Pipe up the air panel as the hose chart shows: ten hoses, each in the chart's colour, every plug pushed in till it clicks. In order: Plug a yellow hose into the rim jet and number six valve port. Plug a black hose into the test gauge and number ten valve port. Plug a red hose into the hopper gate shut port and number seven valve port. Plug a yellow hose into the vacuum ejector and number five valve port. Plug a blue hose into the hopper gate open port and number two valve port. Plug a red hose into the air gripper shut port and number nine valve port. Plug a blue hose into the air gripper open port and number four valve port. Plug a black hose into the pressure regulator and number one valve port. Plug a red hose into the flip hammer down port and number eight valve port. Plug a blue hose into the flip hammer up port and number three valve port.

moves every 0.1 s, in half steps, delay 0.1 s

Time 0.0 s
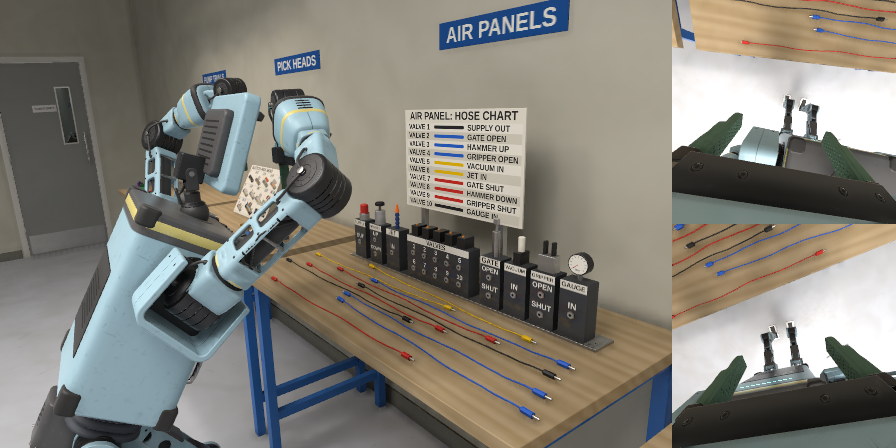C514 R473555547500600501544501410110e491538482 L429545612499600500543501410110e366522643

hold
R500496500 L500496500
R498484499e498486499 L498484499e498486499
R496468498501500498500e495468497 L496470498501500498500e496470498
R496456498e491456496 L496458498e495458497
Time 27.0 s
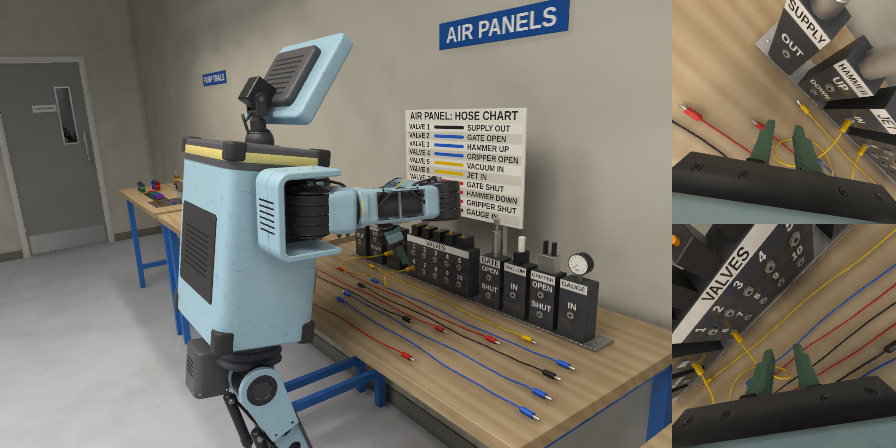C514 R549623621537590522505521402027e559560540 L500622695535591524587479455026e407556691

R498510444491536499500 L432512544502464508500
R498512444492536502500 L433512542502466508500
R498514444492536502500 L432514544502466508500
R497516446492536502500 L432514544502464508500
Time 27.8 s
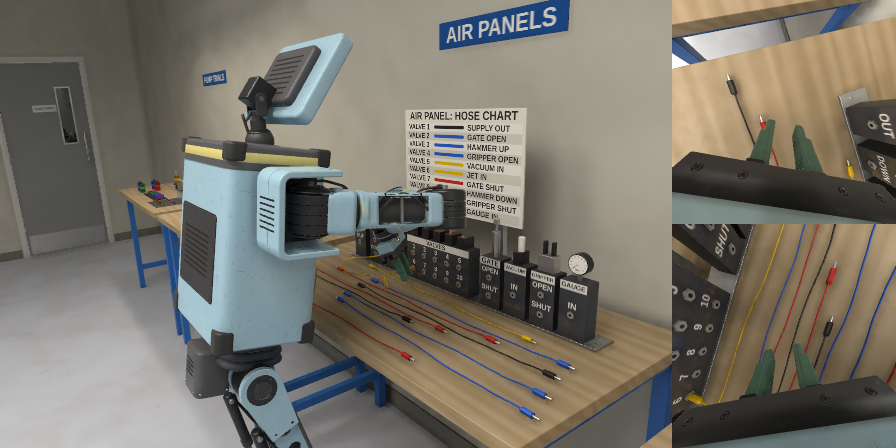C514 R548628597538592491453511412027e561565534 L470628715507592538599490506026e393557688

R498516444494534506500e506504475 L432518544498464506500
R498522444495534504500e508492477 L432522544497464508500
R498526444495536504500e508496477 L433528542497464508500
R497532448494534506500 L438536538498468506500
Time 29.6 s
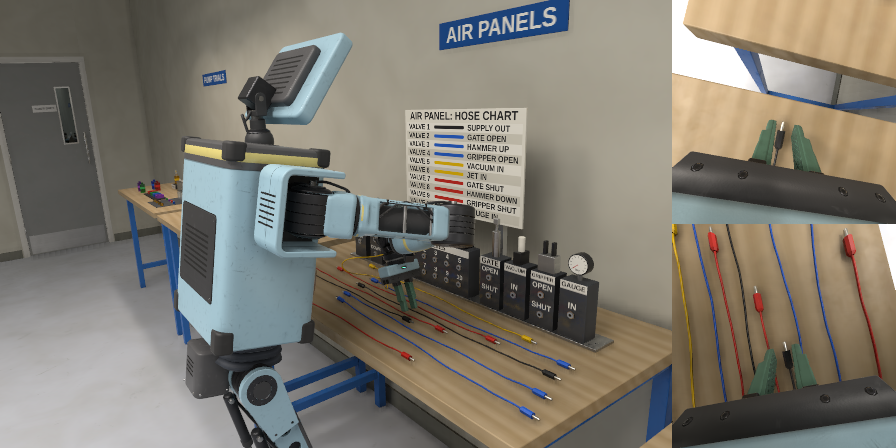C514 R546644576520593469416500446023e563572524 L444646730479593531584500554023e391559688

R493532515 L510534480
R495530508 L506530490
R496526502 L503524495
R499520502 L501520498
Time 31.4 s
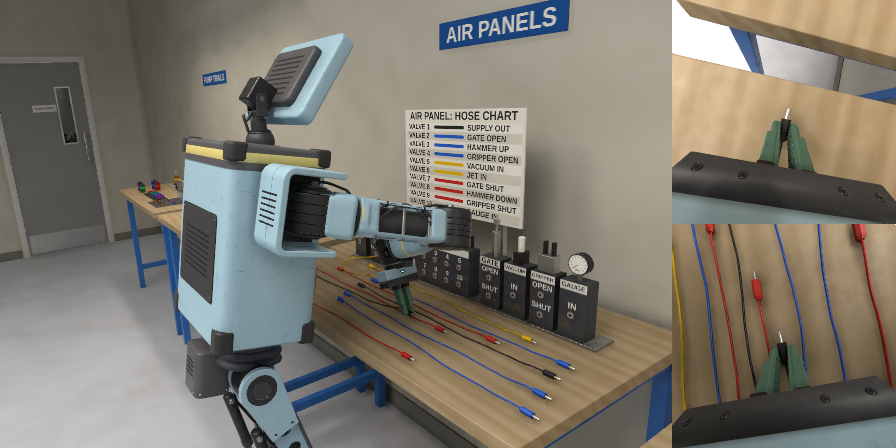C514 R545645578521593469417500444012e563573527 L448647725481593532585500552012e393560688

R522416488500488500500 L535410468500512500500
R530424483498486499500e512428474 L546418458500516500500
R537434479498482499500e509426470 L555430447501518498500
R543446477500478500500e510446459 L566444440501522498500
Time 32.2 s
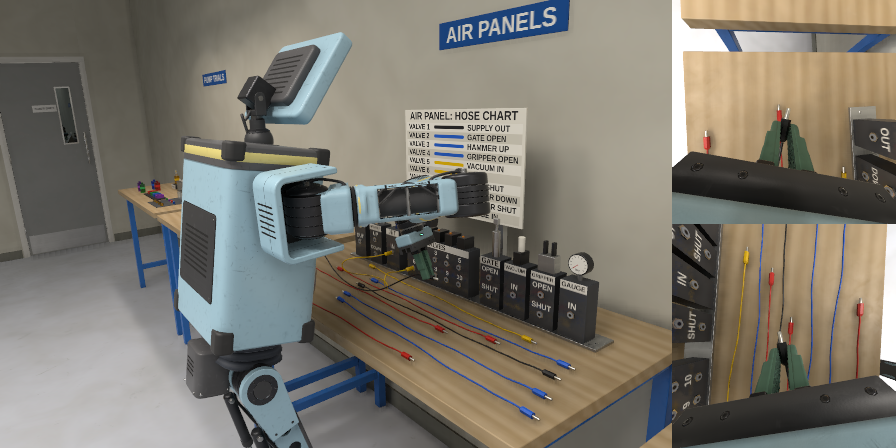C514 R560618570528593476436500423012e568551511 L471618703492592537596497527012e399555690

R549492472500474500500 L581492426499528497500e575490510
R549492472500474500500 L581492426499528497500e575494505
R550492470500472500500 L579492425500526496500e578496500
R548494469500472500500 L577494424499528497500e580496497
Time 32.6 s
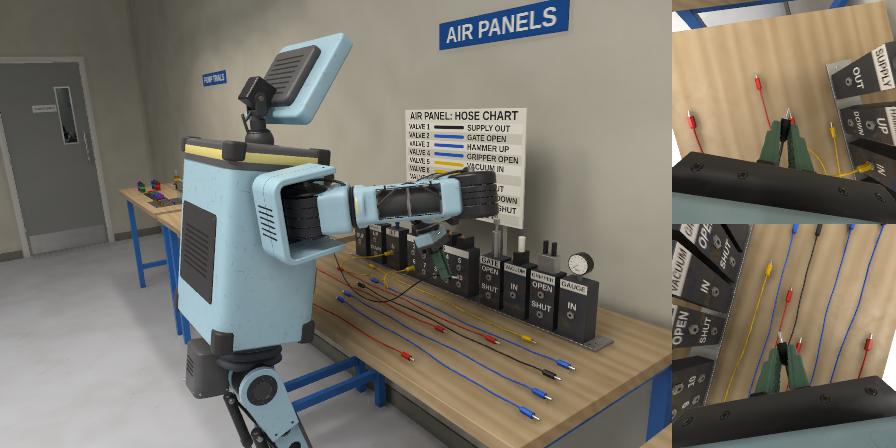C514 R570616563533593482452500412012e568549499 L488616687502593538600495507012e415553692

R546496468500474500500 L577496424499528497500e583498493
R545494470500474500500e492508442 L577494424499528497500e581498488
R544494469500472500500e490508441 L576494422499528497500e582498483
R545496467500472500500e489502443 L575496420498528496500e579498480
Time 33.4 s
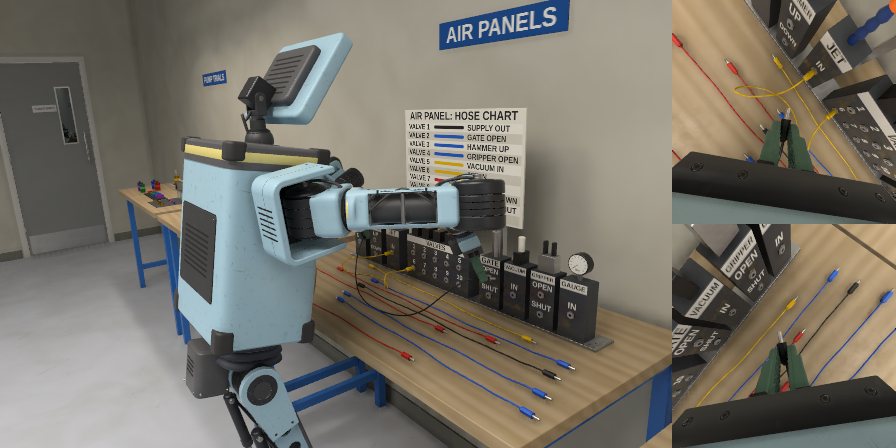C514 R591614549537593497493500400012e564549475 L521614653522592532593490466012e451552685

R541498465502472501500 L570498416497528498500
R540498464502474501500 L570498416497528498500
R538500463501474498500 L568500415498528496500
R539500461500472500500 L569500414498528496500
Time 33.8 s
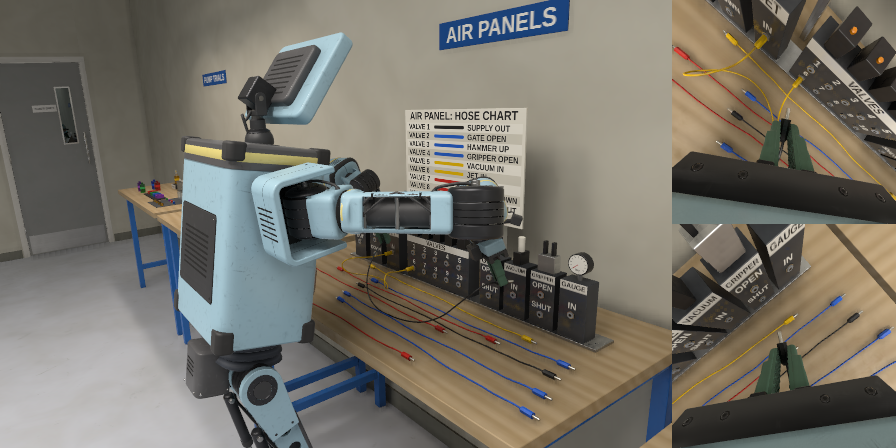C514 R599613541537593505513500401012e559550465 L537613635529592525584488447012e467553675

R538500463500472500500 L570500416498528496500
R540502464500472500500 L570502416498528496500
R540508464500472500500 L570510419498528496500
R544518469500474500500 L572524427498528499500
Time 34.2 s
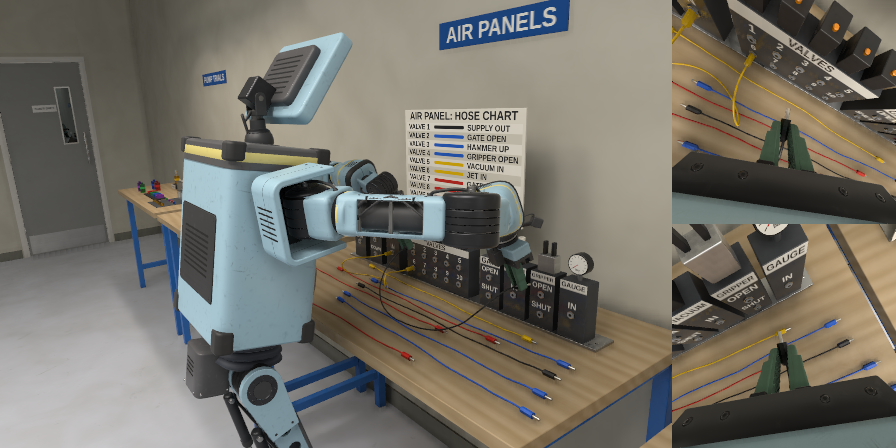C514 R608613533535593513534500406012e555552457 L552614617536592517571485431012e480555663

R546528477500476500500 L570538438498524499500
R542538486500482500500 L563552457498518496500
R538544496500486500500e513506520 L553564477498514496500
R535550505 L544572495498508499500
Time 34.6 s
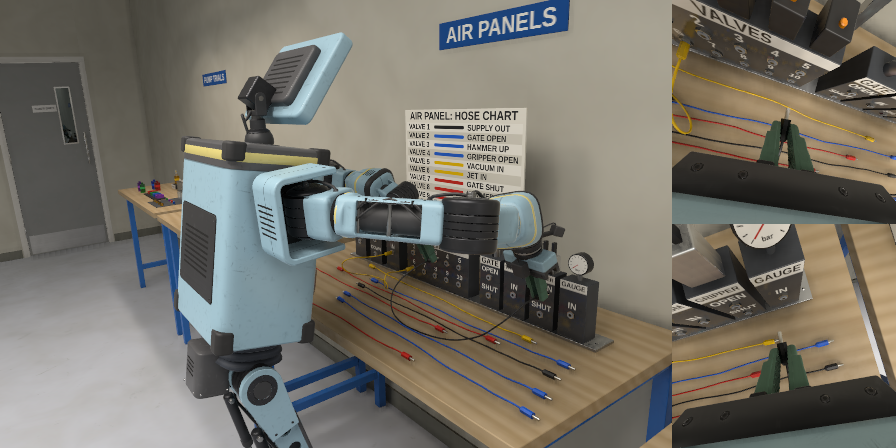C514 R618619528532593519550500413012e555554457 L567621603539592509557484420012e490560649

R531550510501496498500 L536574506500504500500
R526550512 L529572514
R522544514 L522564514
R514532511 L516548512
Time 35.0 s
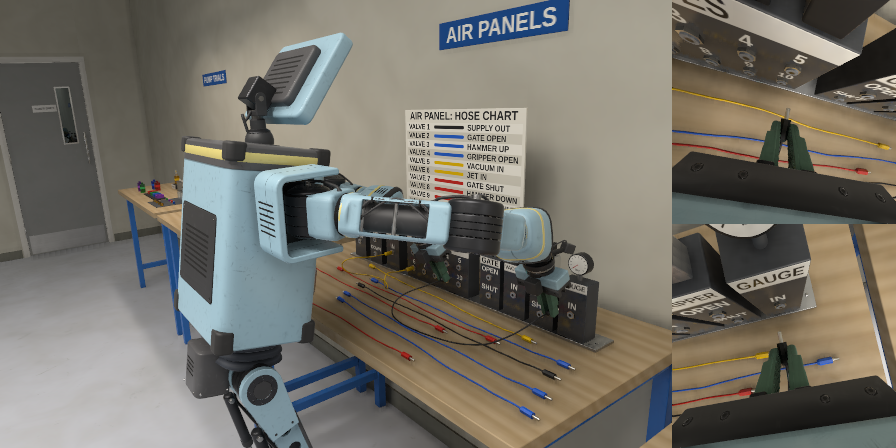C514 R625630529532593520553501415012e558556463 L576637603540592507553483417012e492569642

R508520505 L509530508
R503510502 L503514507
hold
L499502502
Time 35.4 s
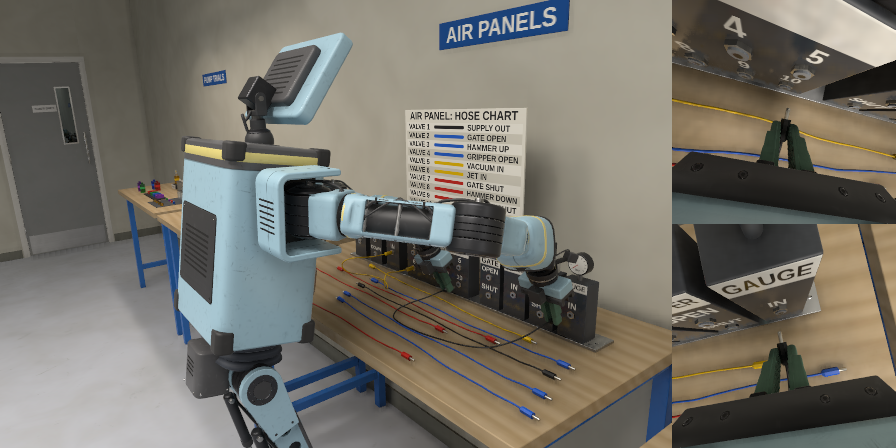C514 R627635531532593521553500415012e560559467 L578644604540591507554483417012e492573639

hold
hold
hold
hold
R512498500 L506500509
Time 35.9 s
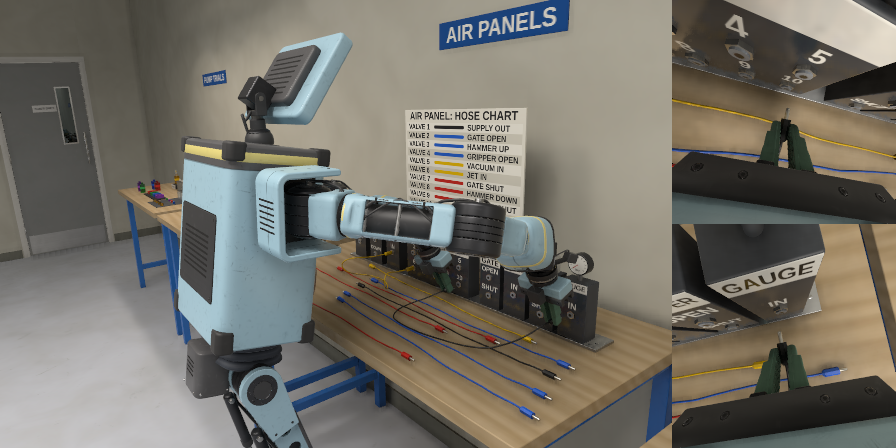C514 R627635531532593521553500415012e560559467 L578644605540591507554483417012e492574639

R521498501 L510500518
R522498502499498502500 L511502519
R520498506 L511502519
R517498506498500499500 L511500512
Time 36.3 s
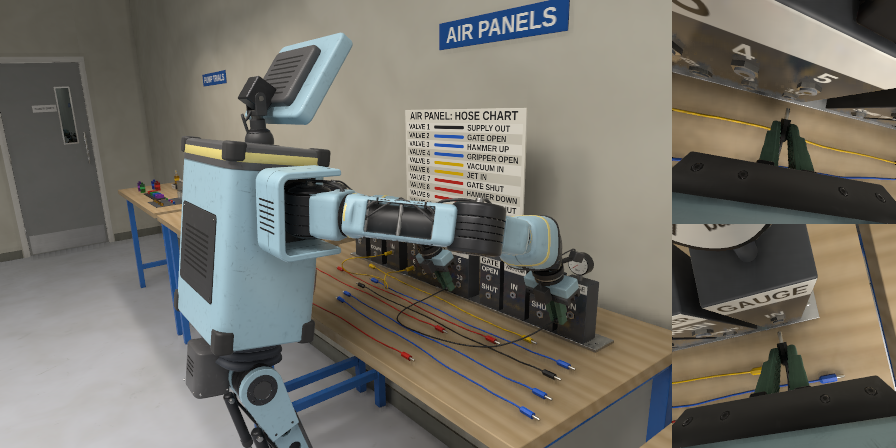C514 R631635532531593521554501416012e561559469 L580645608540592507554483417012e492574639

R513500506 L511500509
R510500506 L510500506
R508500505 L510500506
R510500504 L508500505
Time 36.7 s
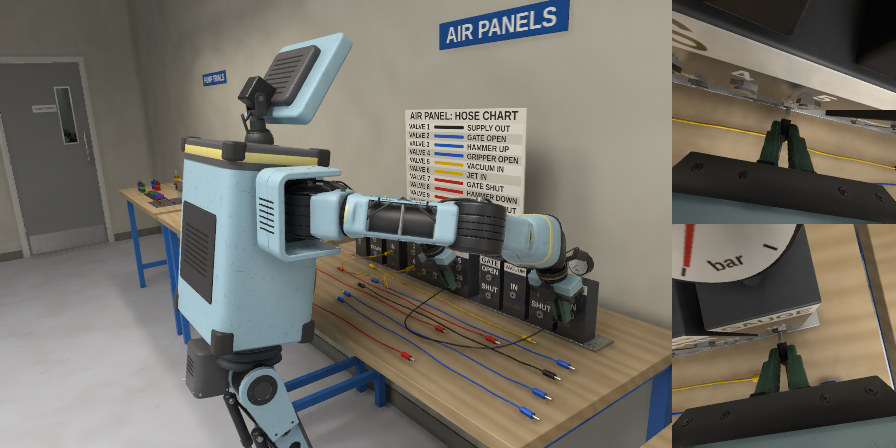C514 R633635533532593520554500416012e563559472 L582645610539592507554483417012e493574637

R508500505 L509502508
L507502504
R505500503
hold
hold
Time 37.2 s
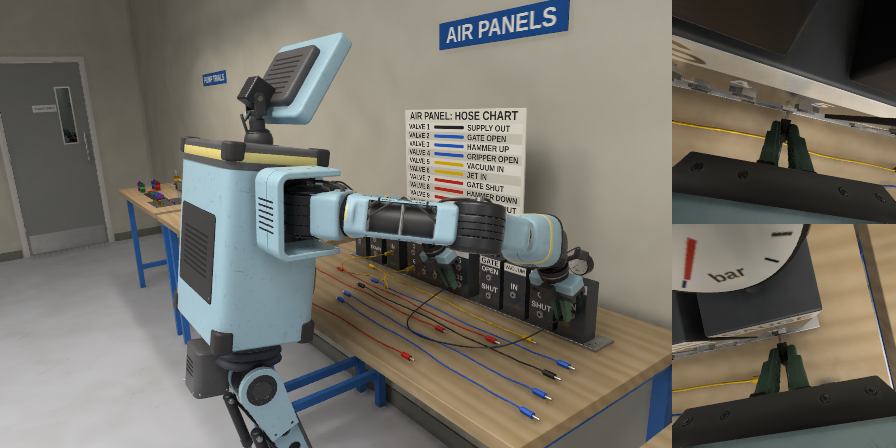C514 R634635533531593519554500416012e563560474 L583644610540592507554483417012e493574636

R510500506 L510502506
R517500511 L517500511
R520500513 L519500512
R522500514 L520502513
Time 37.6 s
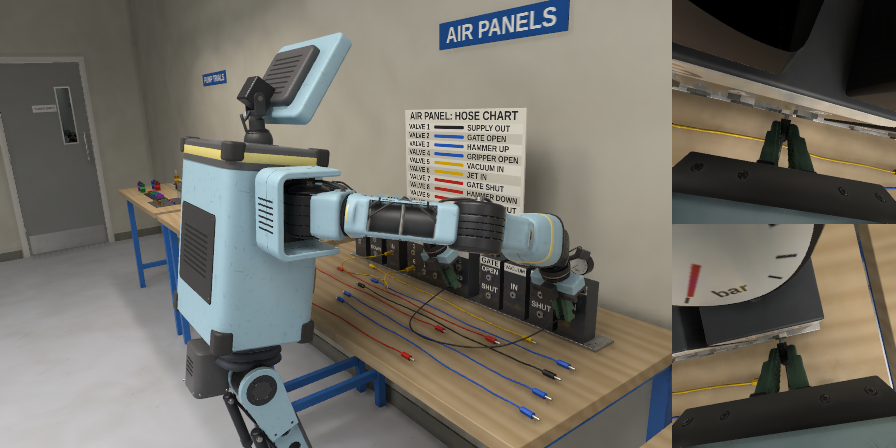C514 R635635534531593519554500416012e564560475 L584644611539592507554483417012e494574635

R522500514 L522502514
R520500513 L520502513
hold
hold
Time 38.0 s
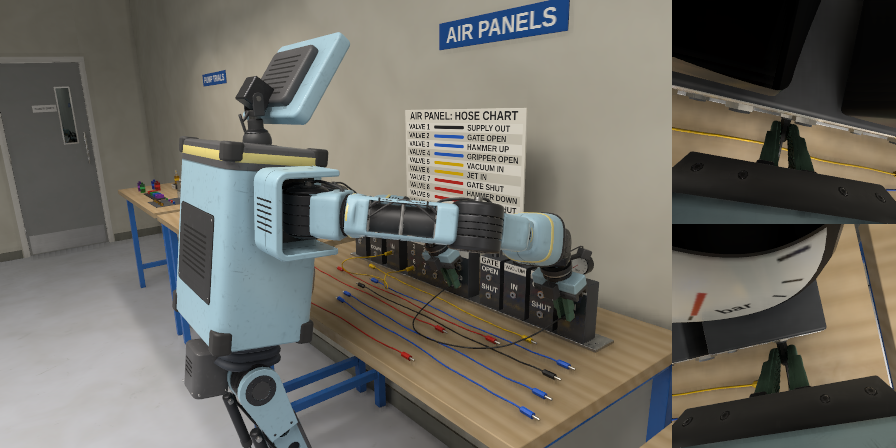C514 R636635535530593519554500416012e564561477 L585644612539592507554483417012e494574633

hold
R510500506 L510502506
R503500502 L503502502
R500500500 L500502500
R498500499 L498500499
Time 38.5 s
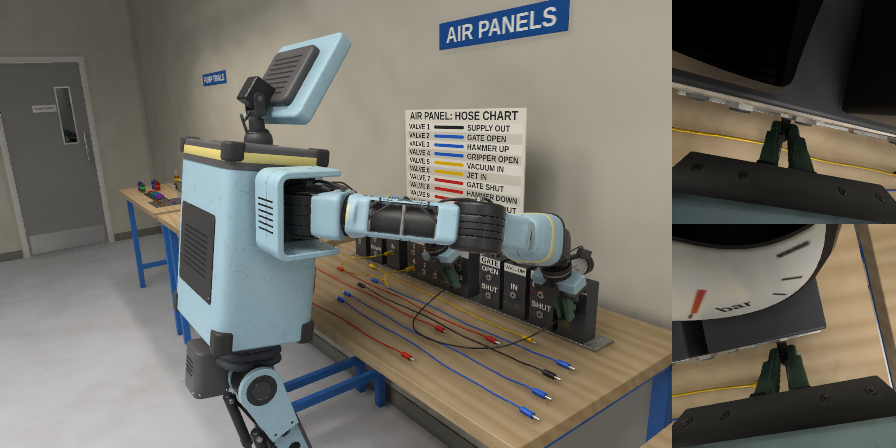C514 R636635535531593519554500416012e564560476 L585644612539592507554483417012e494574634

hold
hold
hold
hold
R498500499500500500514 L498500499500500500515
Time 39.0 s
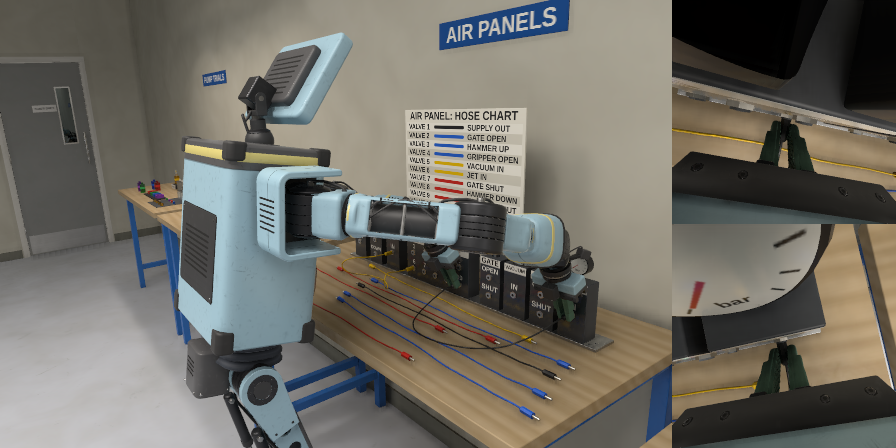C514 R636635535532593520554500416012e564560475 L585644612540591507554483417012e494574635

hold
hold
hold
R497494498 L496492500
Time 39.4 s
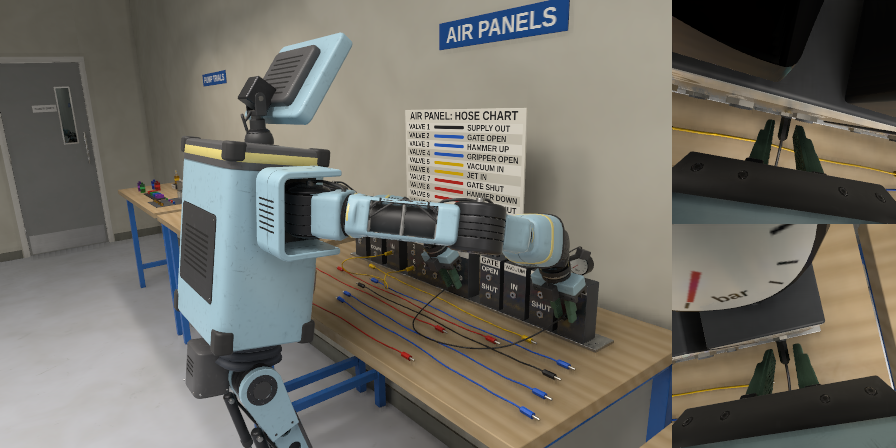C514 R636635534532593520554500416026e563560475 L585644611540591507554483417027e494574635

R492486495 L486478496
R483472489 L472456492
R475460484 L460436489
R467454484500502500500e483472460 L448426493500498500500
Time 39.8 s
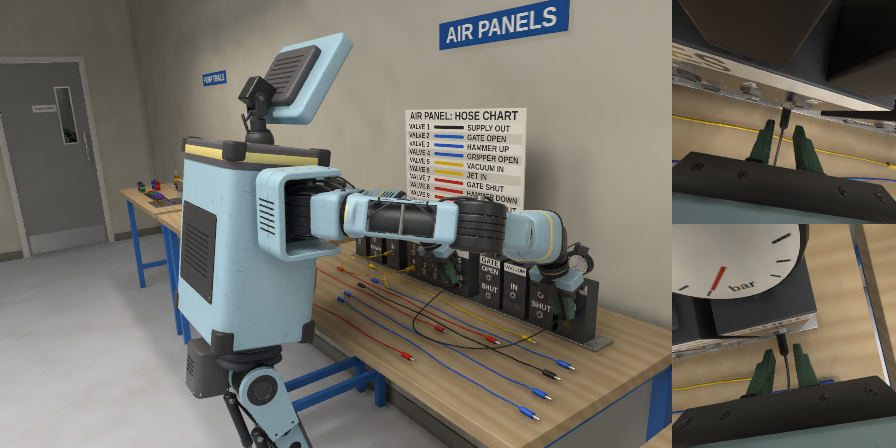C514 R633631533532593520554500416026e562559472 L580638610540591507554483417027e493571640

R459458486502508501500 L436428504500494500500
R457466494500516500500 L427440525502486501500
R453480503500524500500 L422464548501476503500
R454488513500528500500 L422480567501470503500
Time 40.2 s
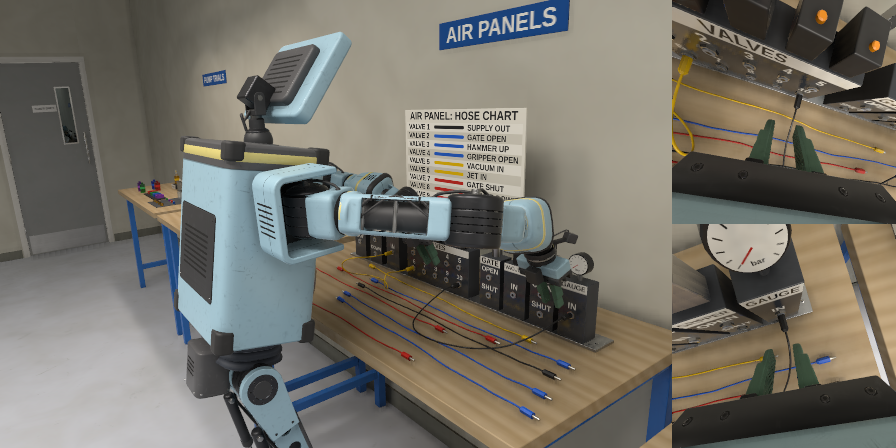C514 R624622530534593517546500411026e559554463 L566624613539591511560484421027e487561654

R454494516499530502500 L423490576502468504500
R455496519500532500500 L424496578502468504500
R455498519500534500500 L423500579502466504500
R455500519500534500500 L421502580502466504500
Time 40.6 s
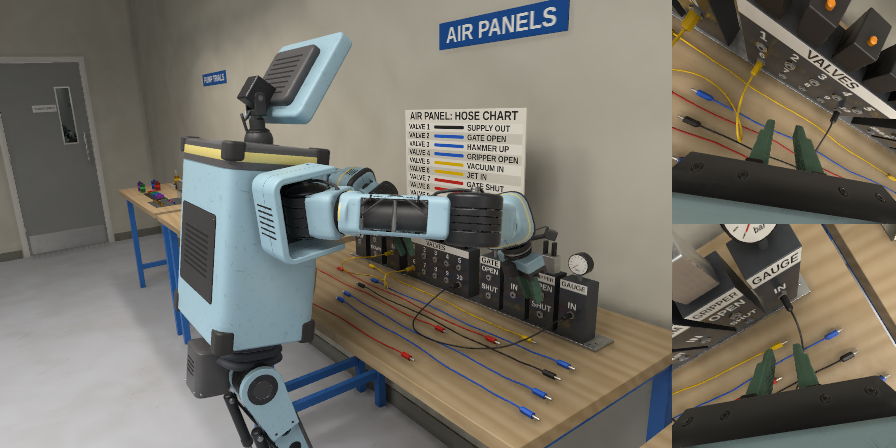C514 R614621534537592509524500403026e558553462 L549622629534592521577486438027e476558667

R457502520500532500500 L423504579502468504500
R457502520500532500500 L423508579502468504500
R457502520499532502500 L423510576501468506500
R457504520499532502500e514494530 L423510576501466506500
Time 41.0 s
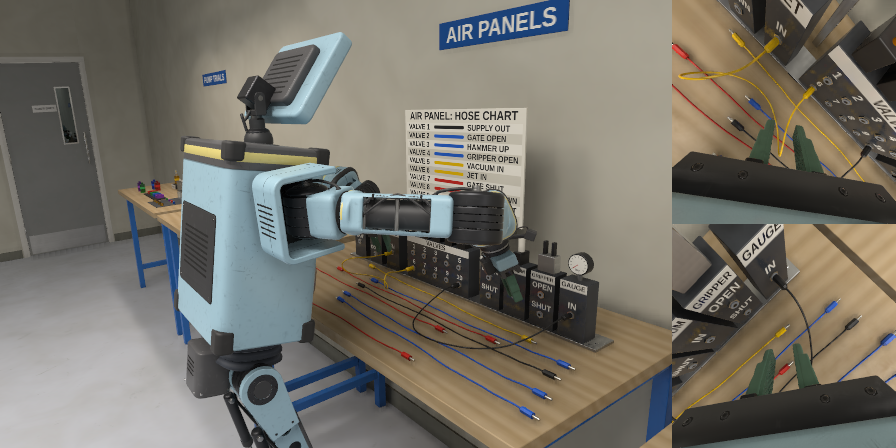C514 R605621538538593500500500400026e560553466 L532623646526592529590488458027e463557678

R458504518500532500500 L424510578502468504500
R459504519500532500500 L424512578502468504500
R458506521500532500500 L424514575500468504500
R458506521498532499500 L423514576500468504500
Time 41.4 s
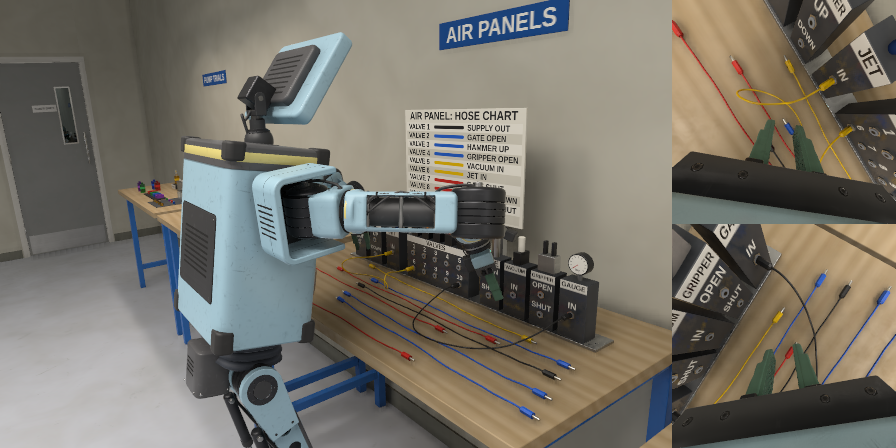C514 R595622542536593491476500403026e563552473 L516625663515592535598491481027e448558686

R458506521498532499500 L423514576501468503500e428496520
R458506521500532500500 L424514575501468503500
R459506519500532500500 L426514576500468504500
R459504519500532500500 L427514574500468504500
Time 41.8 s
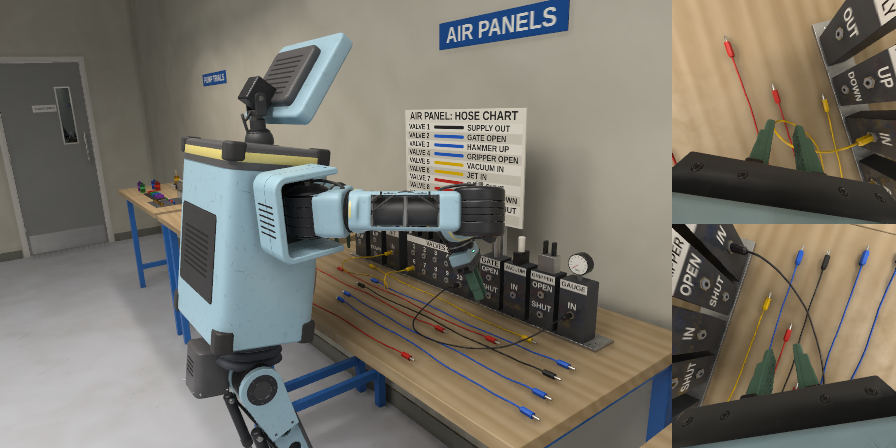C514 R586624547533593482453500412026e566554481 L499628679504593537600494505027e431558691

R459506519500532500500 L424514575500468504500
R459510519500532500500 L425516573500470504500
R459516519500532500500e505506541 L427518574500470504500
R461524520500530500500 L428524573500470504500
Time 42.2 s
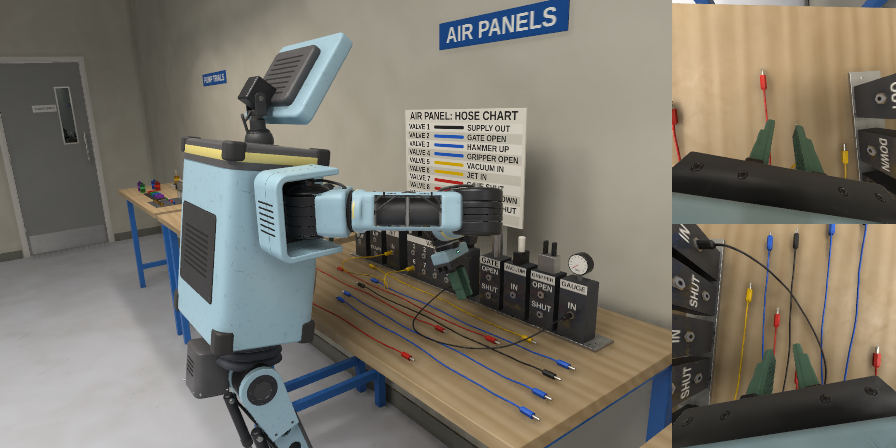C514 R577626551528593475433500426026e567556489 L482632696492593536596497528027e416559692

R462534519500528500500 L429528571501470503500
R464546515499526502500 L437534562499474502500
R473552513500522500500 L451534552499480502500
R480548509500516500500 L465530537499484502500
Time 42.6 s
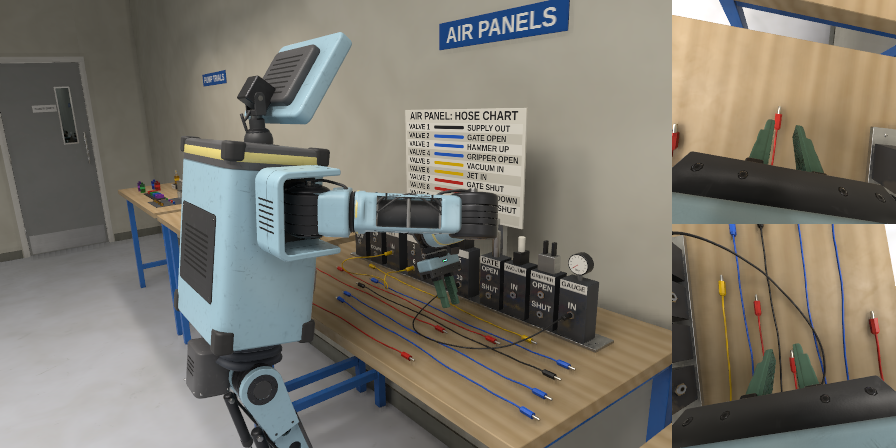C514 R569634555522593469419500442026e568560498 L468638710483593533588499548027e406560691

R488536504500508500500 L477522521500490500500
R493520503502504501500 L489512510
R497508501
R498502499500500500500
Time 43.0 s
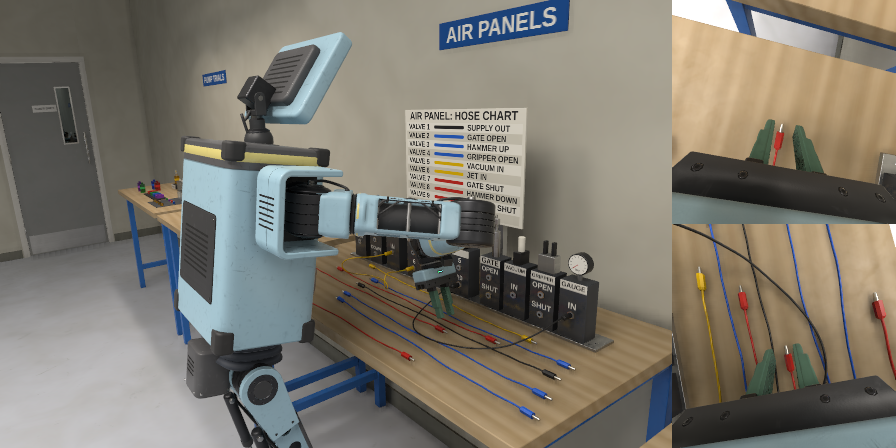C514 R567641556520593468415500447026e567565501 L464642714480593532585500553027e404561691

hold
R500500500
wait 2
R496510507500500500497 L505510492500500500496
R491522513 L510522485
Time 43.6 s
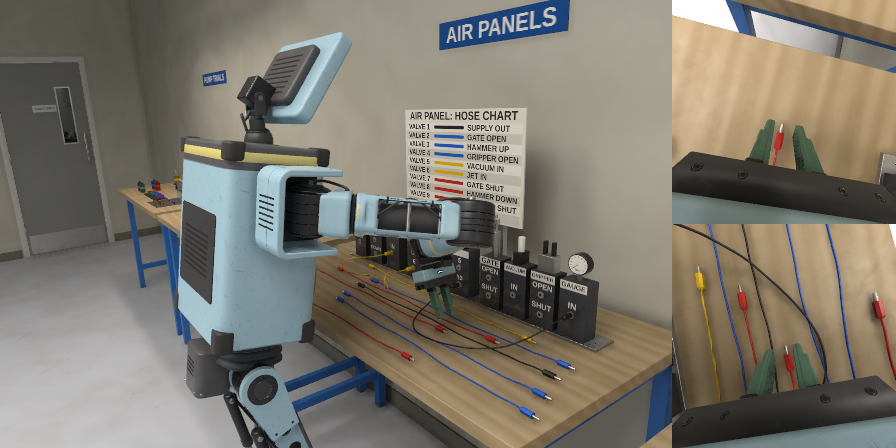C514 R567641556520593468415500447026e567565501 L464642714480593532585500553027e404561691

R488532519500498500500 L515532481e527506503
R488534519 L516534479
R491534513 L512534484
R495530508 L506532490
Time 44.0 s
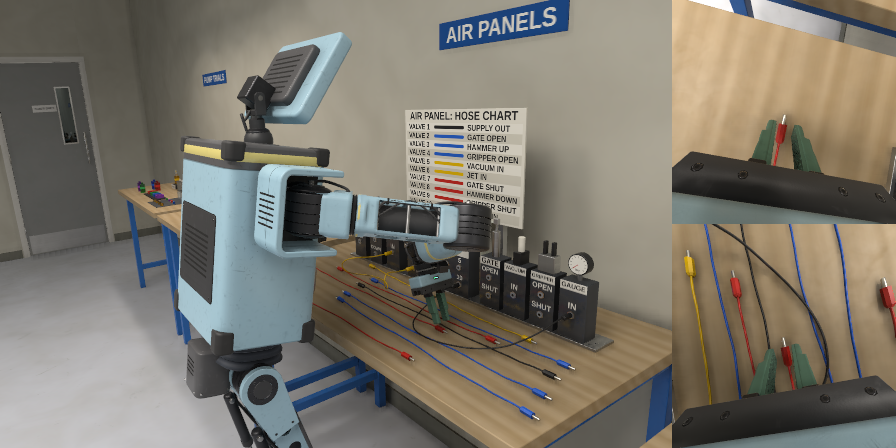C514 R565647559520593468416500446023e567569506 L466648711480593532585500553023e409563691

R498524503 L503524495
R497518501 L501518498
R499510502
L498506499
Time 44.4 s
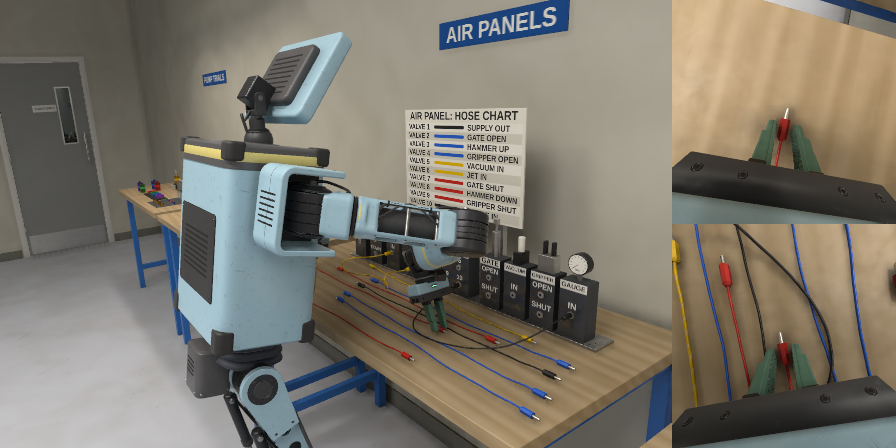C514 R564652560520593468416500446023e566572508 L467654709480593532585500553023e411565691

hold
R500504500500500500477 L500506500499500502478
hold
hold
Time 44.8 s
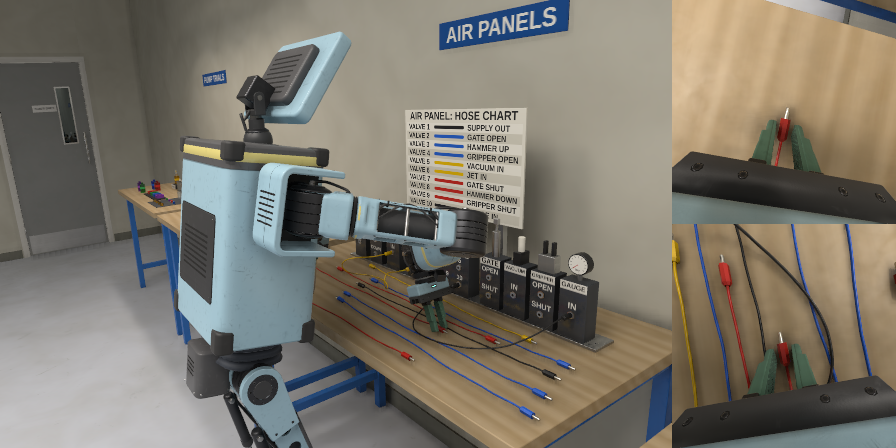C514 R564652561521593468416500446017e566572508 L467654709480593532585500553022e412565691

hold
hold
hold
R498486499499498502500 L503486499500502500500
R500466500499496502500 L505464496500504500500
